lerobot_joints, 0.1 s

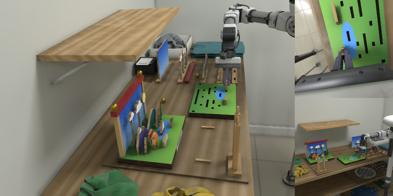R joints 42 92 -92 134 -90 72 0, 556 202 71, 0 26 -96, 100 3 1, 7. Torso joints 630. Base. Camera 513 1434 635, 30 -84 -45, -95 -29 -9
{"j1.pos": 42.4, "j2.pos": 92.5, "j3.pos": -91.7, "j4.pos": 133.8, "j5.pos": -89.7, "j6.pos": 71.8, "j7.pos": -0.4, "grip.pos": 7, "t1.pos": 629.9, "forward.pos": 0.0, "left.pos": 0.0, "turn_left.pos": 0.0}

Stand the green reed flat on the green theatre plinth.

{"j1.pos": 42.3, "j2.pos": 92.2, "j3.pos": -92.3, "j4.pos": 133.8, "j5.pos": -90.3, "j6.pos": 71.6, "j7.pos": -0.2, "grip.pos": 0, "t1.pos": 629.9, "forward.pos": 0.0, "left.pos": 0.0, "turn_left.pos": 0.0}
